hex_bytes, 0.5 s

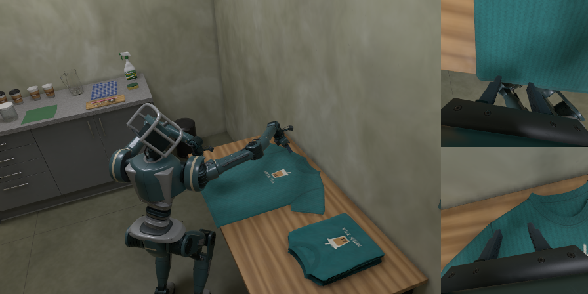R 306 1232 1743, 45 88 14, 31 -1 -95, 54. L -235 1231 1570, 0 100 -1, 24 -1 -97, 54. Base. Camera 2095, -5 56 83, 100 10 0

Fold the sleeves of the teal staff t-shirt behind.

8028119828008008008258188229508047F8720825800800800
